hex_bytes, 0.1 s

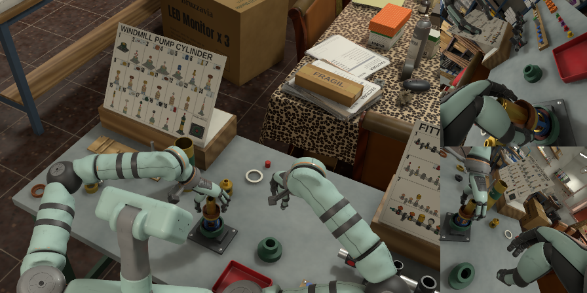R 138 974 823, 0 100 0, -26 0 97, 33, tips 13 17 104, 20 62 106, 5 62 105. L -40 1090 889, 0 100 0, -100 0 -7, 54, tips 13 -6 104, 19 -73 105, 5 -73 106. Base. Camera 1214, -1 69 72, 100 1 0

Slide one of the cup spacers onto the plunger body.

800800800800800800970800800800800800800800800800800800800800800800490800800800800800800800800800800800800
